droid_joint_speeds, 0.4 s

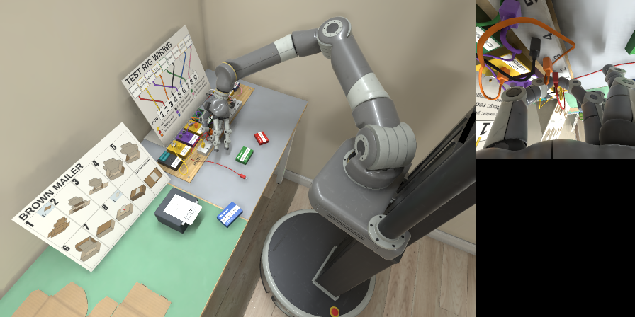R joints 43 75 60 89 -51 55 -170, 660 89 865, -1 53 -85, -99 13 9, 5, tips 0 -15 175, 30 95 176, 0 13 178, -30 95 176. Torso joints 814. Base. Camera 64 595 1777, 37 -44 -82, -76 -65 0

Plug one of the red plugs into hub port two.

[-0.01, 0.01, 0.00, -0.01, 0.00, 0.00, 0.00, 1.00, 0.000, 0.000, 0.000, 0.000, 0.000, 0.000, 0.000, 0.000, 0.000, 0.000, 0.000, 0.000, -0.001, 0.000, 0.000, 0.000]
